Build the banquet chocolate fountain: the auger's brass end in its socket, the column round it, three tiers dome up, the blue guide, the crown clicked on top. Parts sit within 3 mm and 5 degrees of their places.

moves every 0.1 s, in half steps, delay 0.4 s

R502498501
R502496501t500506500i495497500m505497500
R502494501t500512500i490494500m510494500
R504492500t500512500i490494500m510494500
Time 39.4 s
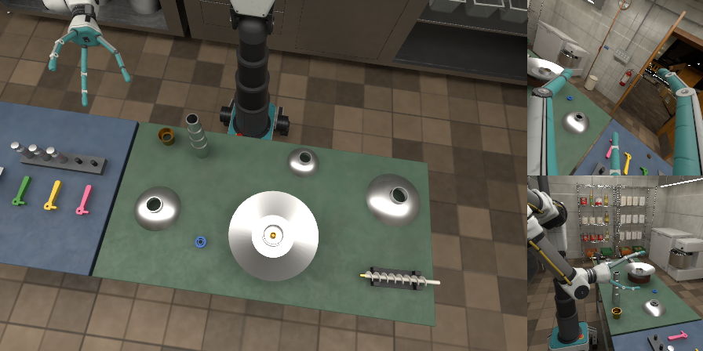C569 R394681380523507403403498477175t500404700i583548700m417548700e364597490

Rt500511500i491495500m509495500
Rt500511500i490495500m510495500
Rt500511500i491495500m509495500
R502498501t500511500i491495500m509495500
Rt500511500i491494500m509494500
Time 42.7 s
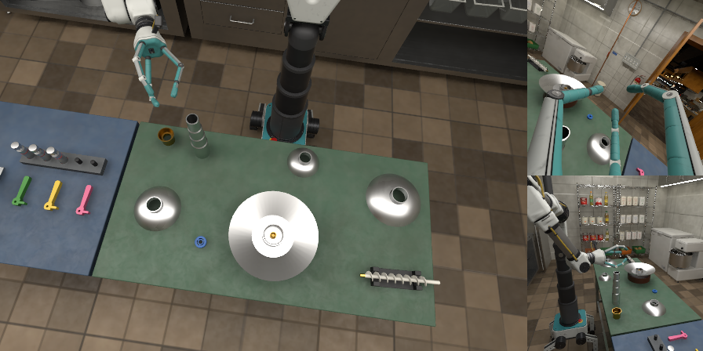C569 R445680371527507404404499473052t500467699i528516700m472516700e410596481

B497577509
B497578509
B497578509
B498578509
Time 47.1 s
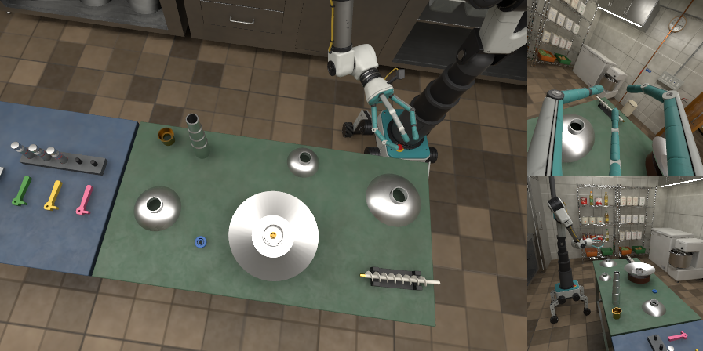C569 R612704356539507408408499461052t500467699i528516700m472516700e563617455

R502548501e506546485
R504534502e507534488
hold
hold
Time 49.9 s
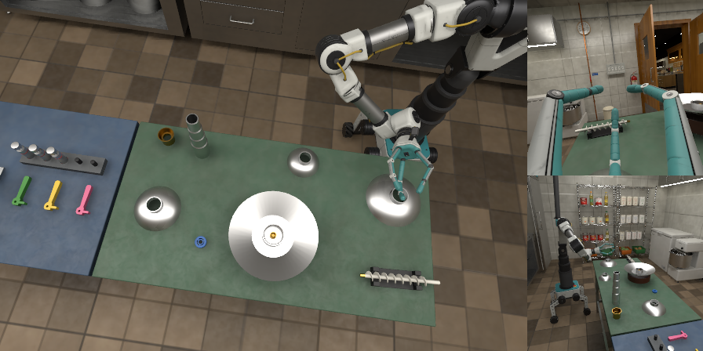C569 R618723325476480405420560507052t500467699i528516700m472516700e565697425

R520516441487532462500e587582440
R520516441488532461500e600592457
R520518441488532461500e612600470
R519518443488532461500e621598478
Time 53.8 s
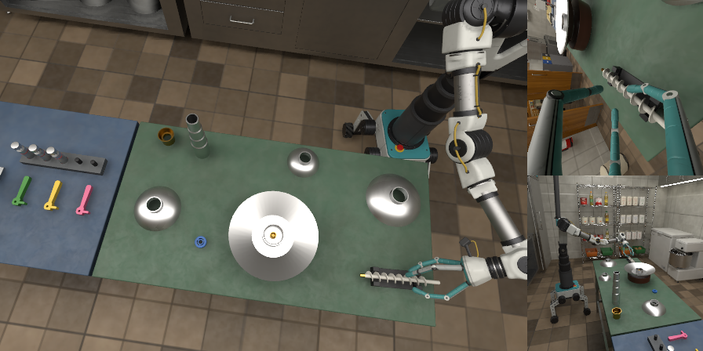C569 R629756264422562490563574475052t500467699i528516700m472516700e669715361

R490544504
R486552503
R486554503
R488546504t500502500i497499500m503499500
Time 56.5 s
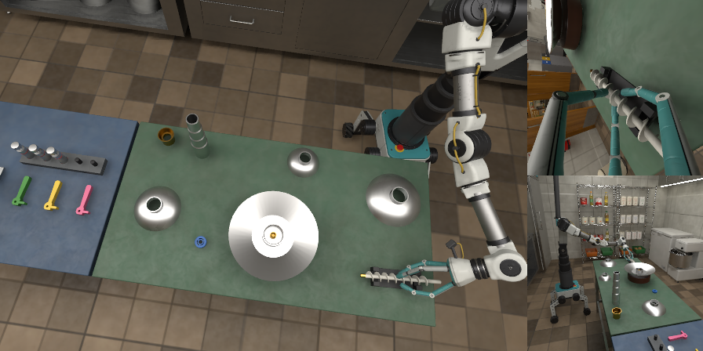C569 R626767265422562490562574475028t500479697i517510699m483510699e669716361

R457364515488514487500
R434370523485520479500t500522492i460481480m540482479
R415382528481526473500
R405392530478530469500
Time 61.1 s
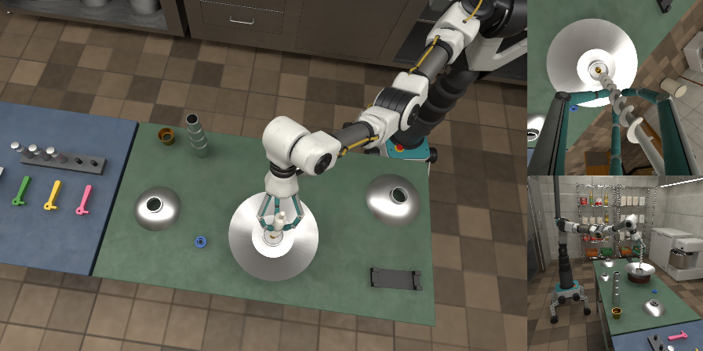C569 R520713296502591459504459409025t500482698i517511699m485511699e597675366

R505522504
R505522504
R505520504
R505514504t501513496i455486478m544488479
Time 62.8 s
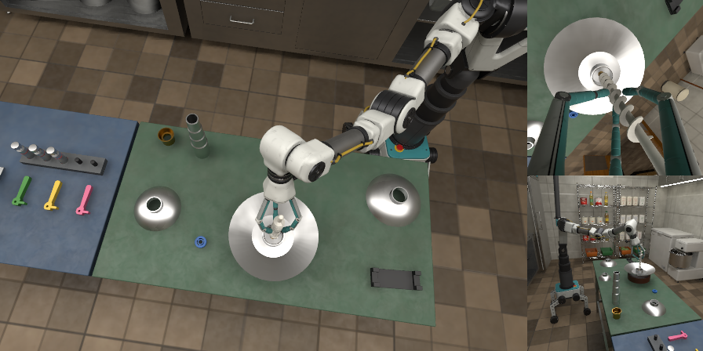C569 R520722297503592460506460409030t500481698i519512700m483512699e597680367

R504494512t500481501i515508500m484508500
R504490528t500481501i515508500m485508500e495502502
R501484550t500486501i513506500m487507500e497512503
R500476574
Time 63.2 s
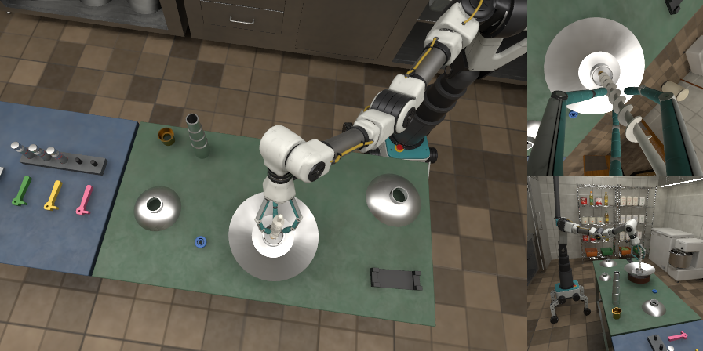C569 R520722297503592460506460409043t500473699i524515700m477515700e596680367

R497470592500502500500t500497500
R497464602498506499500
R498460599496514500500
R499456586491524501500
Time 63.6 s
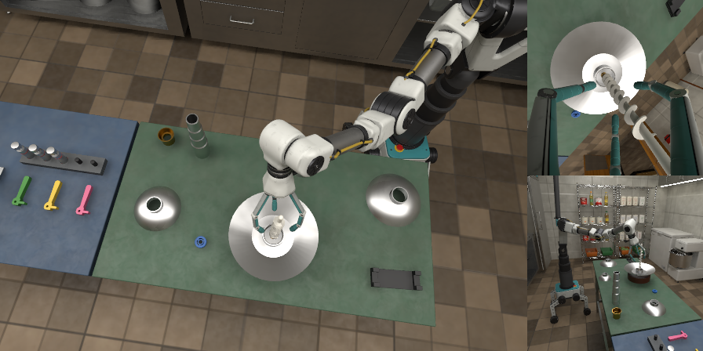C569 R520721301503592460506460409086t500450700i542524700m458525700e597682367

R502454568489532500500
R503456555487536499500
R503462545489534500500
R503470534491528501500
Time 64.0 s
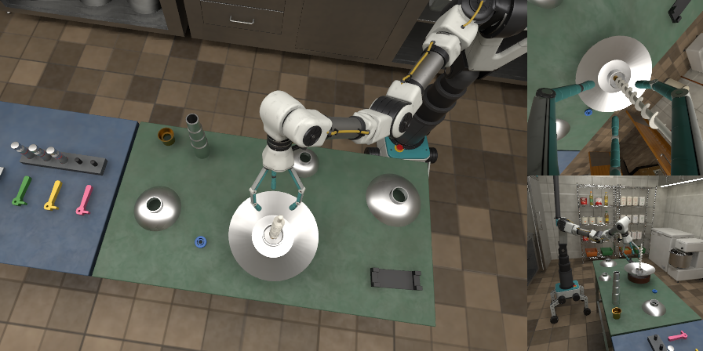C569 R519717314502591458503458409089t500449700i544525700m456526700e598688368

R503480525494520500500
R503488514
hold
hold
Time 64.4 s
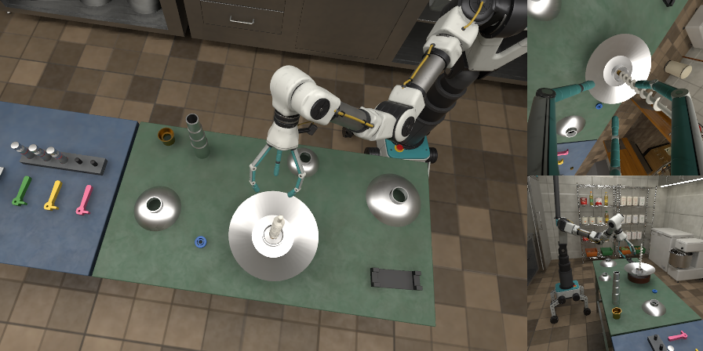C569 R518709324492588452485452414089t500449700i544525700m456526700e601692367

hold
hold
hold
R501496503
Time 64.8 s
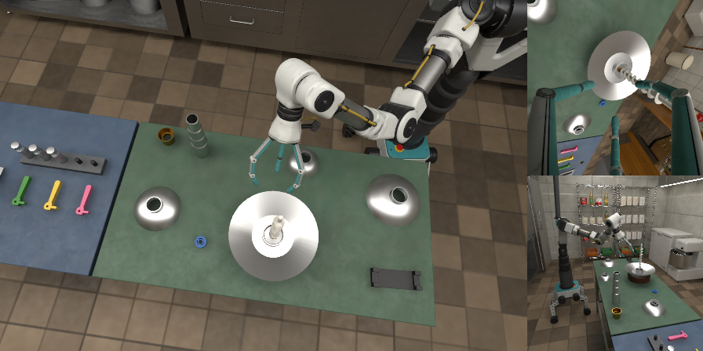C569 R518708326490587451480450416089t500449700i544525700m456526700e603693366

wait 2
R502490501
R502476501e493480508
R501456503e490464513
R503438503499500502500e487452521
R502430505e486448524
R503432503e485448526
R504438502e486450524
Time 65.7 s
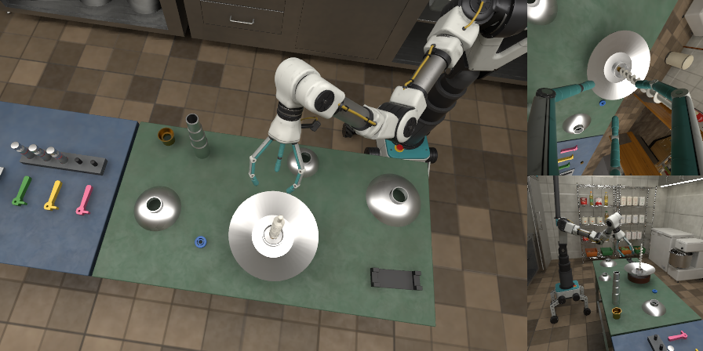C569 R518706325490587451480450416089t500449700i544525700m456526700e603692366

R504452502e488456523
R502468501500500500500e491470518
hold
R502494501
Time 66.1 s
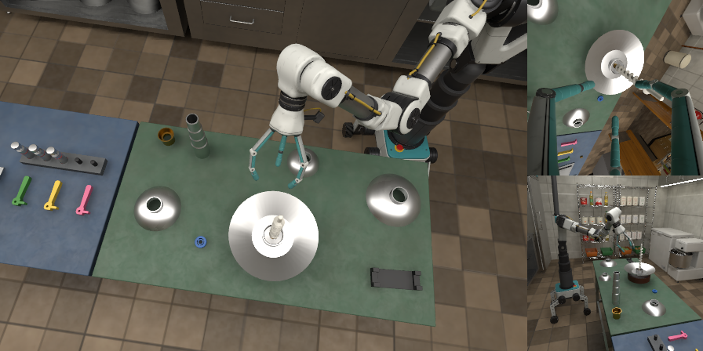C569 R518696326489586451480450416089t500449700i544525700m456526700e602684369

hold
hold
hold
B500498500
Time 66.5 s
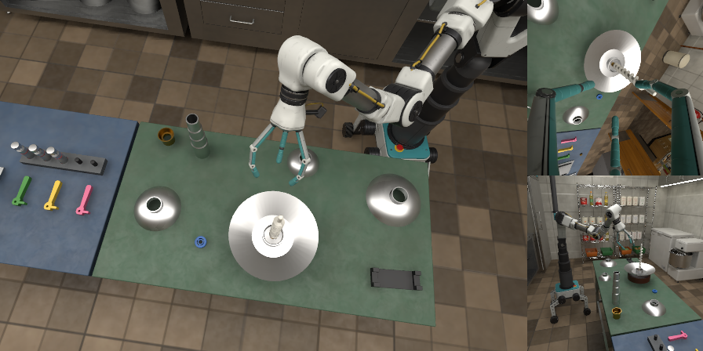C569 R518691326489587451480450416089t500449700i544525700m456526700e601679371

R503496503 B499494500
B498488499
B497481499
B495474499
B494467499
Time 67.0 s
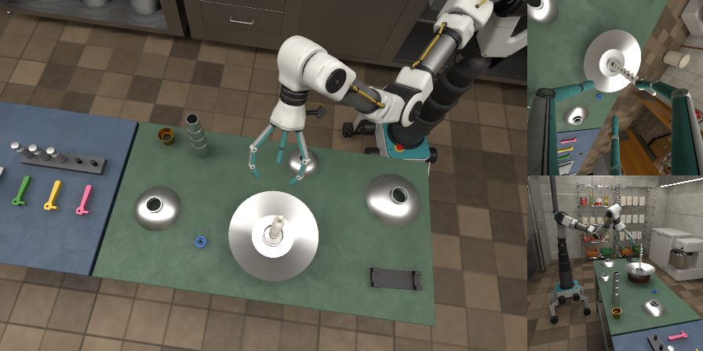C569 R518691325489587451480450416089t500449700i544525700m456526700e601679371

B493461498
B492456498
B491451497
B491447497
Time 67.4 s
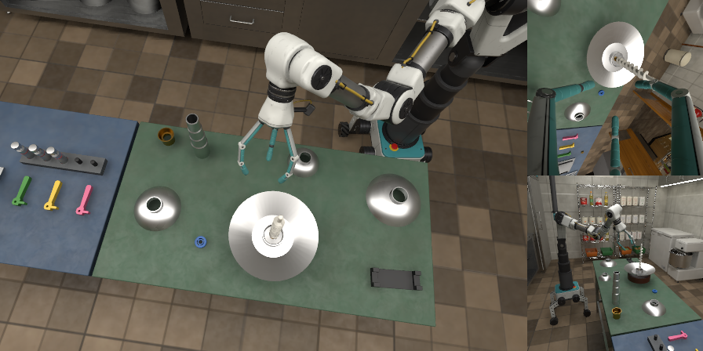C569 R511691327489587451480450416089t500449700i544525700m456526700e593679373

B490443497
B489439497
B489436497
B488434497
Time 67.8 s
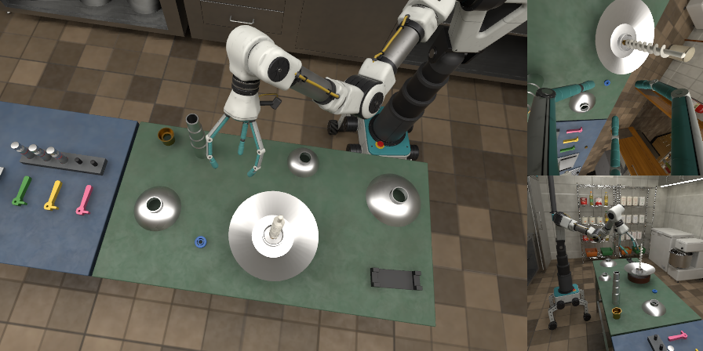C569 R489691332489587451479450416089t500449700i544525700m456526700e574679377

B488433497
B488432497
B488433496
B488434496
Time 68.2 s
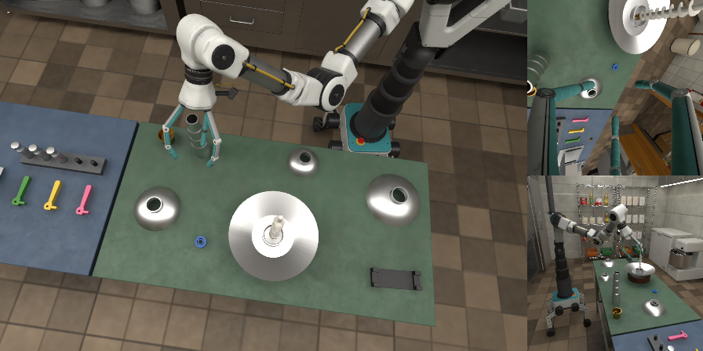C569 R462691337488587451478450416089t500449700i544525700m456526700e549679381

B488436497
B489437497
B489441497
B490444497
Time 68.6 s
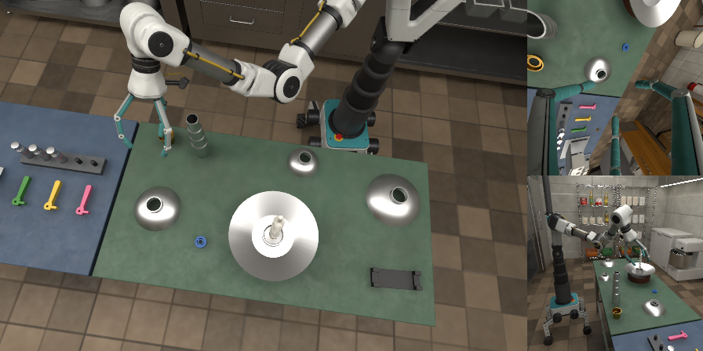C569 R437691343488587451478450416089t500449700i544525700m456526700e521679387

B491449498
B492454498
B493460498
B494465498
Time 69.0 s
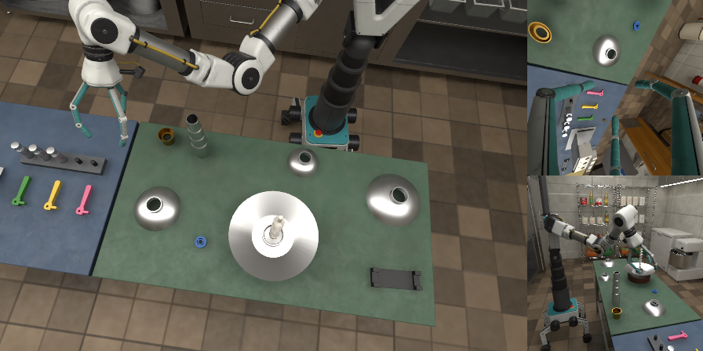C569 R406691350488587451477450417089t500449700i544525700m456526700e495679393

B495471498
B496478499
B497485499
B499492500
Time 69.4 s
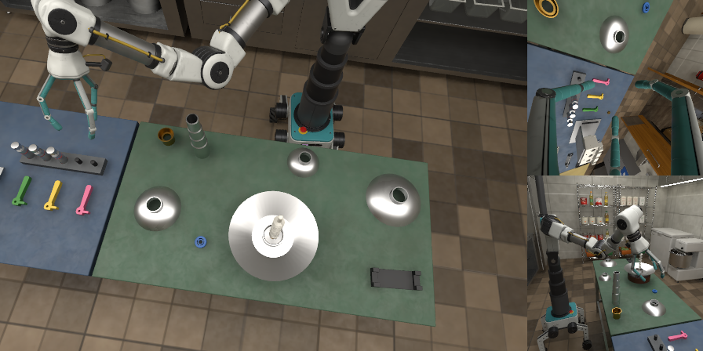C569 R387691355487587452476450417089t500449700i544525700m456526700e475679397

hold
hold
hold
hold
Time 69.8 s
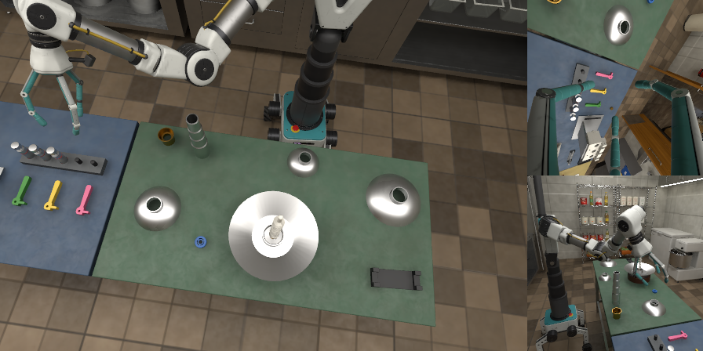C569 R379691358487587452476450417089t500449700i544525700m456526700e465679399

hold
hold
hold
hold
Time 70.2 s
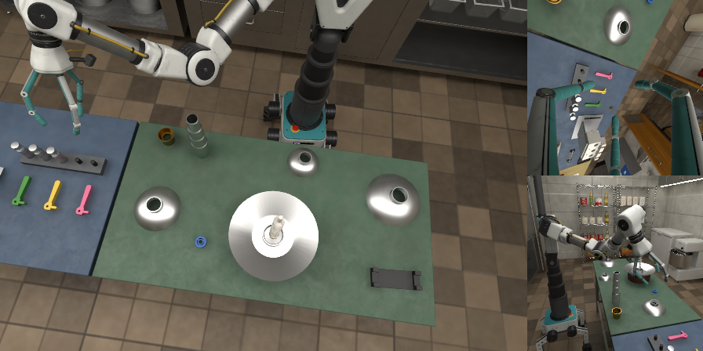C569 R380691357487587452476450417089t500449700i544525700m456526700e465679399

hold
hold
R501494503
R498490506499500502500
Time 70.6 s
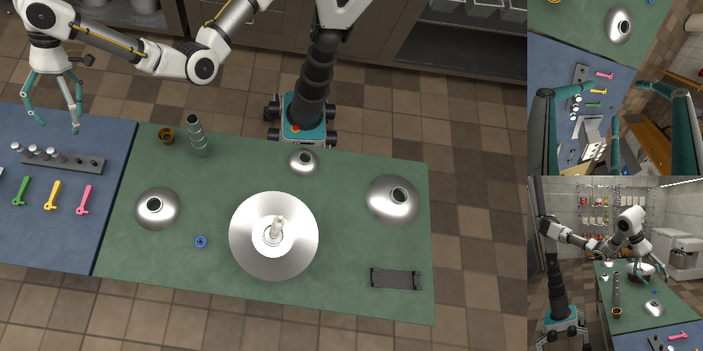C569 R379691357487587452476450417089t500449700i544525700m456526700e464679399

R490482509500500504500e481498516
R483474510499500508500e473500524
R475464514500500511500e463500532
R469456518499500513500e458500539
R466446519500500515500e451498547
R464440520499500517500e445498555
R464434520501498520500e440494562
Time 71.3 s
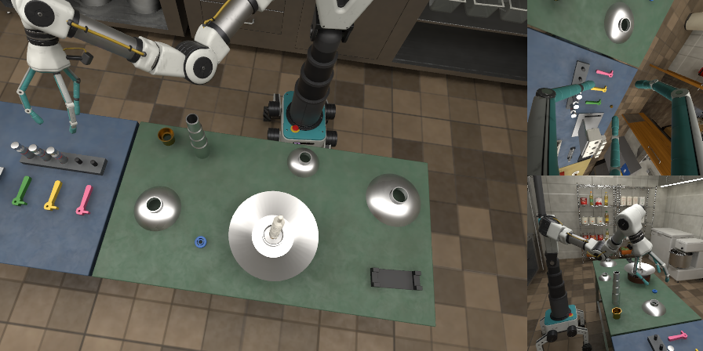C569 R377689358485586452477450417089t500449700i544525700m456526700e462679401

R464432520502496520500e437490569
R470428516506494522500e434484577
R478426512509492521500e431476584
R490426504511490522500e432468587
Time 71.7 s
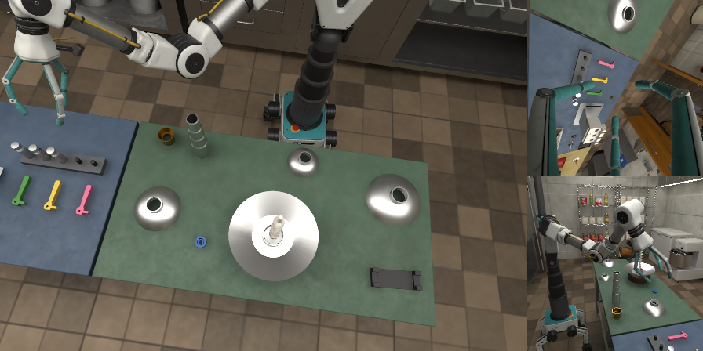C569 R371682360479585452481448417089t500449700i544525700m456526700e456679407

R503428493511488520500e437460585
R518432477511488520500e446454575
R531434461510488519500e456448560
R545434447508490518500e467446543
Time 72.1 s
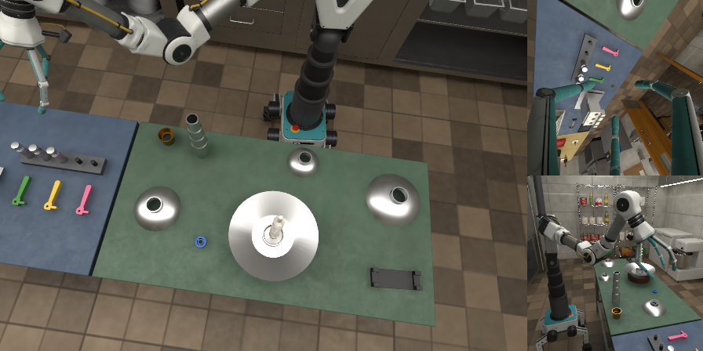C569 R365672362470584454489449415089t500449700i544525700m456526700e446677418

R556434437504490517500e477446530
R566438430501490518500e482446518
R570444429499490517500e485448515
R571454432498490514500e488452514
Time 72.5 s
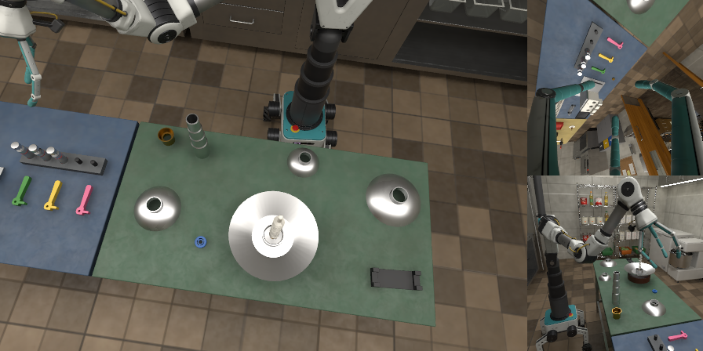C569 R365662361464583458498454411089t500449700i544525700m456526700e437670429

R571466438500490511500e489452517
R568482446501492509500e488454519
R566498456503494508500e488458525
R566510464503498503500e488460530
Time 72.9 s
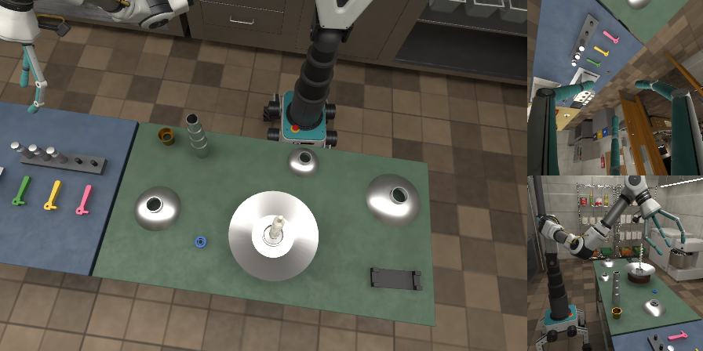C569 R374651349457580459508458410089t500449700i544525700m456526700e434661433

R574520476499502497500e485462537
R590528491496508488500e484464545
R610538511492514477500
R629548529491520468500
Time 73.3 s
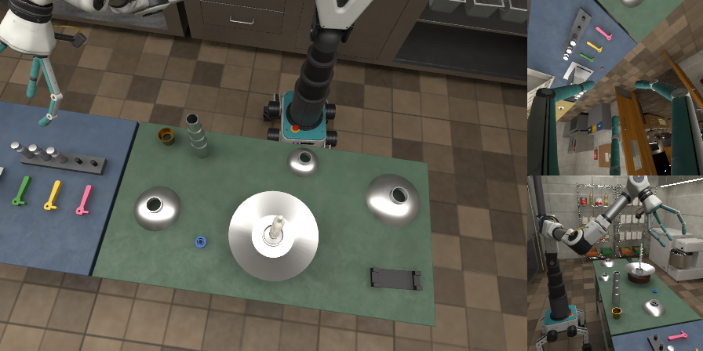C569 R384647340454578458514460410089t500449700i544525700m456526700e432654435

R637558545491524464500
R638566559494528461500
R634568570497528460500
R629572576501530460500
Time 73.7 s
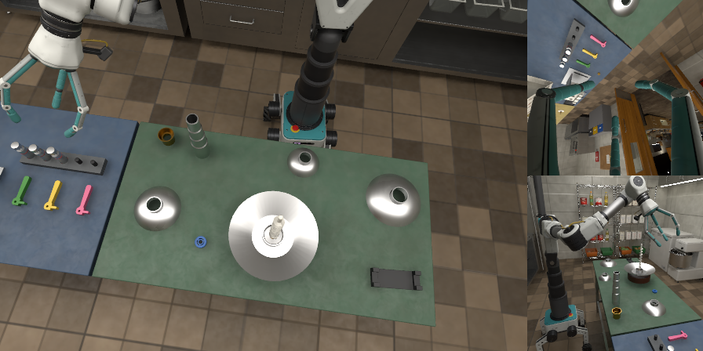C569 R397651337455579459509458410090t500449700i544525700m456526700e430648441

R620574582506530464500
R612574585509530467500
R603572585510528470500
R593568584511526472500e494484558
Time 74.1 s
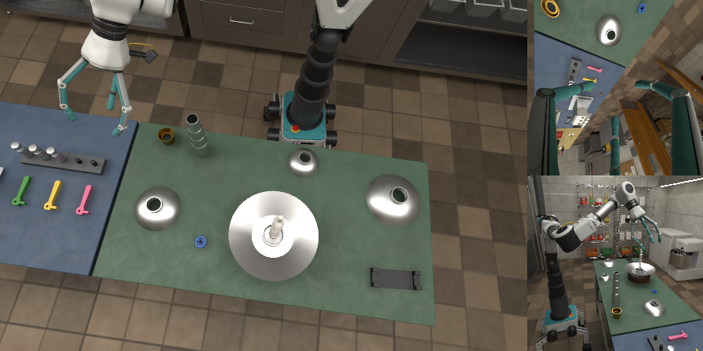C569 R419662345465585461488454412090t500449700i544525700m456526700e427649449

R584562580512524475500e494484556
R574554573514520477500e496488546
R562546564512518481500e497494538
R552536554511516485500e499500530
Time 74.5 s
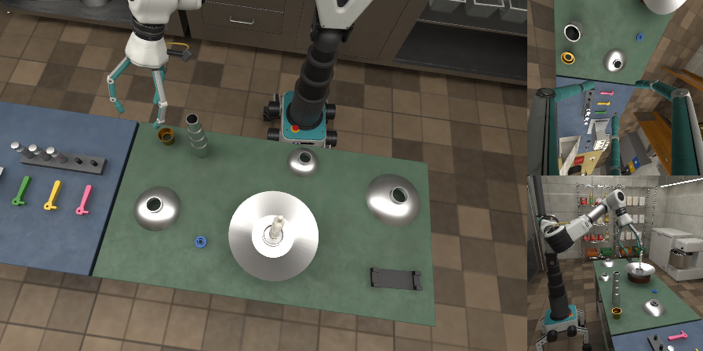C569 R438675358475592468466461414090t500449700i544525700m456526700e426648458

R541528543508512490500e498498527
R530518532506508492500e498496521
R520510521e498496516
Re500498511
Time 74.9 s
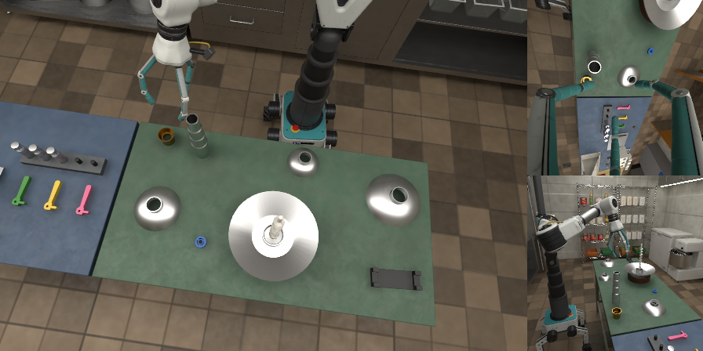C569 R450685370484596477452472417090t500449700i544525700m456526700e425647465

hold
hold
hold
hold
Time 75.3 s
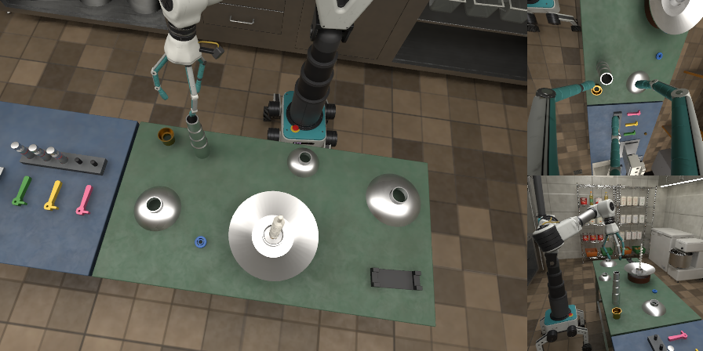C569 R456689376487597481446477419090t500449700i544525700m456526700e425647467

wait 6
R502500501
R503518503
R503542503
R504578506
R506606507
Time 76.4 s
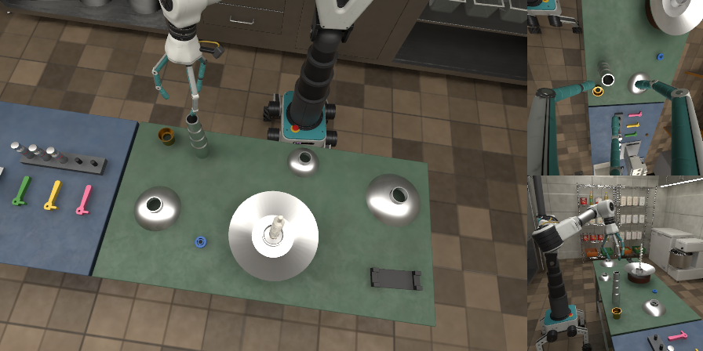C569 R456689377488597481445478419090t500449700i544525700m456526700e425647468

R504616506
R504612506500502500500
R504600506
R503588503
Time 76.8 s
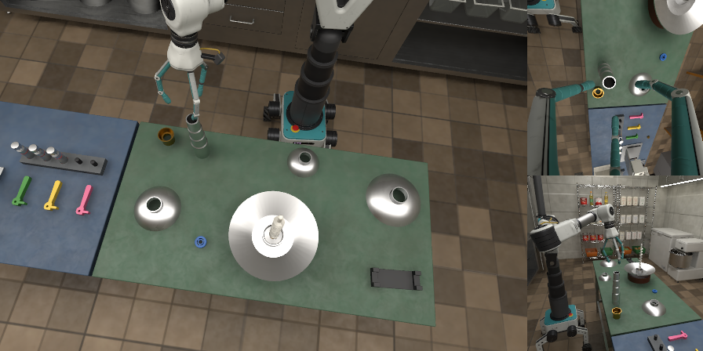C569 R456697377488597481445478419090t500449700i544525700m456526700e425646469

R503582503
R503578503
R504570502
R504560502t500503500i498499500m502498500
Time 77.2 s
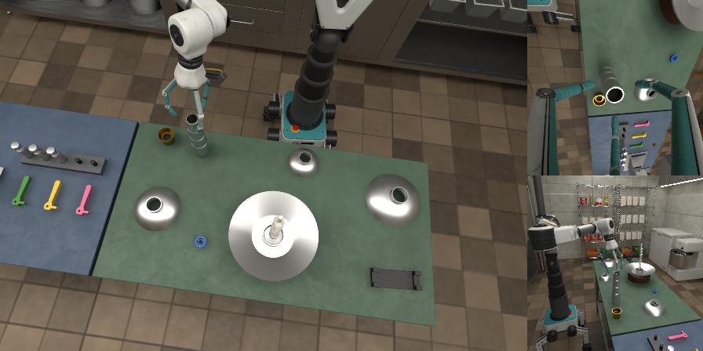C569 R456713377488598482445478419090t500449700i544525700m456526700e425646473

R504542502t500505500i496498500m504497500
R503524503i496498500
R501510503t500505500i496498500m504498500
Rt500505500i496498500m505498500
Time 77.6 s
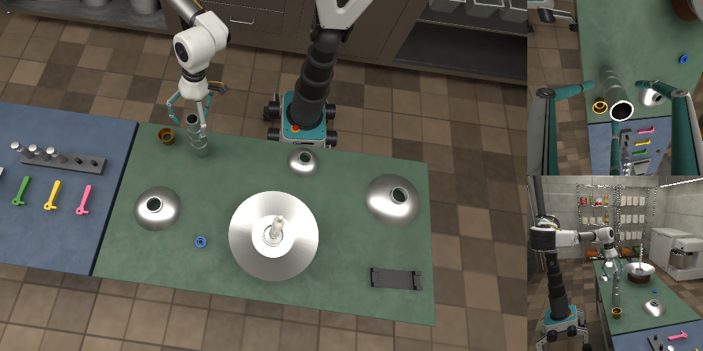C569 R456727378488598482445478420089t500449700i544525700m456526700e425647472

Rt500505500i495498500m505498500
Rt500505500i496498500m504498500
Rt500505500i496497500m504497500
Rt500506500i496497500m504497500
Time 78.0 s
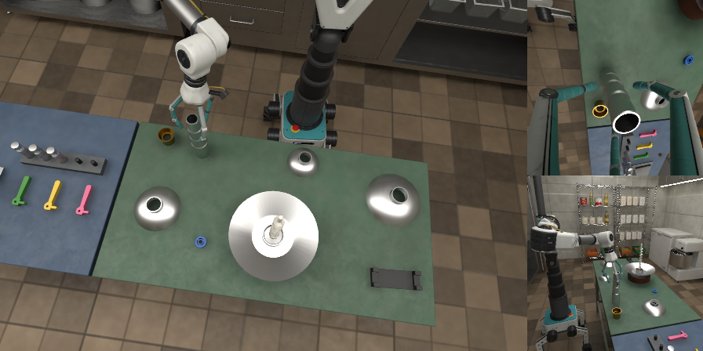C569 R456732378488598482445478420078t500455700i539523700m461522700e425647472

Rt500506500i495497500m504497500
Rt500506500i495497500m505498500
Rt500506500i495497500m505498500
Rt500506500i495497500m505497500
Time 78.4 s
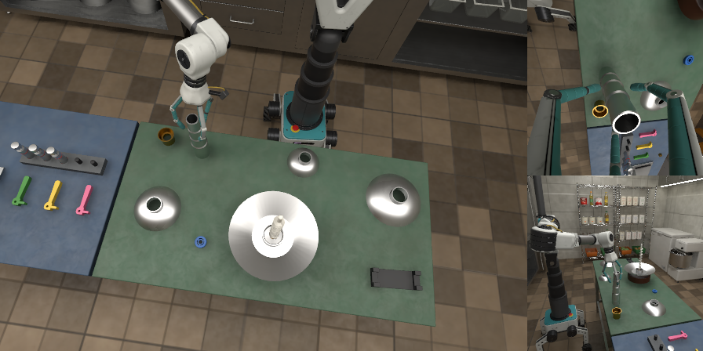C569 R456732378488598482445478420067t500461700i535520700m466520700e425647472

Rt500506500i495497500m505497500
Rt500506500i495497500m505497500
Rt500501500i499500500m505497500
Rt500506498i493496498m506496498
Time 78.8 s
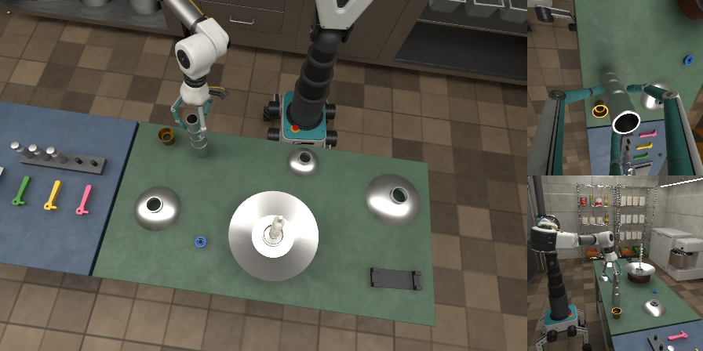C569 R456732378488598482445478420050t500470700i528516700m472517700e425647472

Rt500514495i482490494m516491494
Rt500518495i478487493m520488493
Rt500517495i477487492m521488493
Rt500519494i474486491m524486491
Rt500521493i472484489m527485490
Rt500522493i471483489m528484489
R504496502499500502500
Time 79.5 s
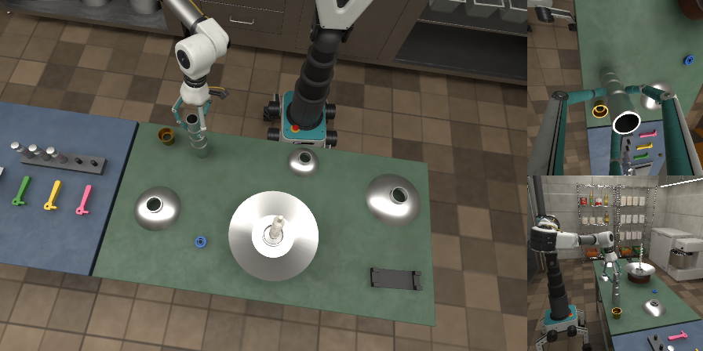C569 R456732378488598482445478420040t500476699i525514700m477514699e425647472

Rt500521494
hold
hold
R502484501
R501470503
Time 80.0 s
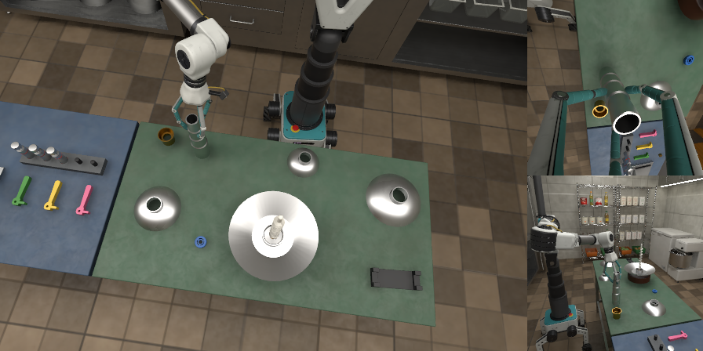C569 R456732378488598482445478420040t500477698i524514699m477514699e425647472

R502442501
R504414502
R505382498500498500500i470484489
R509362489
